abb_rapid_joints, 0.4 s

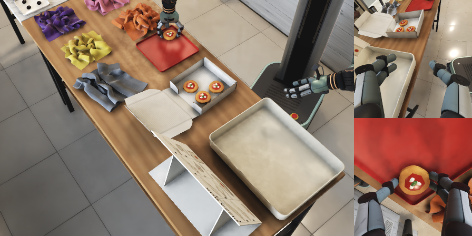R joints 9 50 80 49 -93 53, 446 -549 820, 0 0 -100, 49 -87 1, 63, tips 0 -40 145, 12 40 147, -12 41 147. L joints 24 11 92 64 -97 6, 559 118 955, 15 -79 -60, -96 4 -29, 69, tips 0 44 146, 12 -42 146, -12 -43 147. Torso joints 706. Base. Camera 1581 282 2133, -46 -33 -82, -55 83 -3
T_ROB_R: MoveAbsJ [9.1,50.4,80.5,49.4,-92.6,53.4], vmax, fine, tool0;
T_ROB_R: g_MoveTo 63.0;
T_ROB_R: Set_thumb [0.0,-39.6,145.4];
T_ROB_R: Set_index [11.5,40.4,146.6];
T_ROB_R: Set_middle [-11.5,40.7,146.7];
T_ROB_L: MoveAbsJ [24.3,11.2,92.2,63.9,-97.2,6.3], vmax, fine, tool0;
T_ROB_L: g_MoveTo 69.2;
T_ROB_L: Set_thumb [0.0,43.7,145.5];
T_ROB_L: Set_index [11.5,-42.4,146.3];
T_ROB_L: Set_middle [-11.5,-42.8,146.6];
Set_torso [706.5];
Set_base [0.0,0.0,0.0];

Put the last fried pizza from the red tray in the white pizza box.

T_ROB_R: MoveAbsJ [9.3,51.6,81.8,50.8,-93.9,54.3], vmax, fine, tool0;
T_ROB_R: g_MoveTo 45.9;
T_ROB_R: Set_thumb [0.0,-34.4,144.8];
T_ROB_R: Set_index [11.5,36.1,146.6];
T_ROB_R: Set_middle [-11.5,34.7,146.7];
T_ROB_L: g_MoveTo 70.1;
T_ROB_L: Set_thumb [0.0,44.0,145.5];
T_ROB_L: Set_index [11.5,-42.7,146.3];
T_ROB_L: Set_middle [-11.5,-43.2,146.6];
